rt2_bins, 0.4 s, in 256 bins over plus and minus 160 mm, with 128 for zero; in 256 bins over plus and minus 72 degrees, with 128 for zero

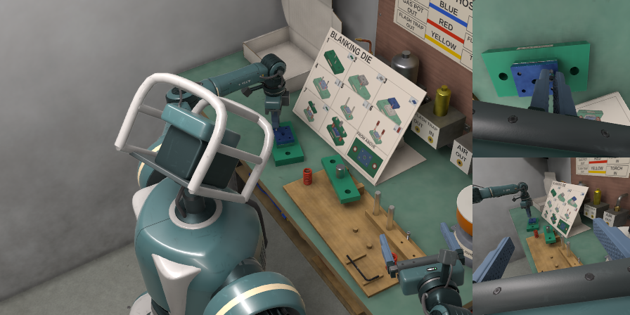R 414 -166 336, 32 95 -7, 94 -31 11, 110. L 454 569 82, -1 0 -100, 53 85 -1, 8. Base. Camera -130 -765 1275, 23 70 -67, 92 -39 -9

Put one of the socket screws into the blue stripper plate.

0 128 128 128 128 128 128 0 128 127 120 128 128 128 255 128 128 128
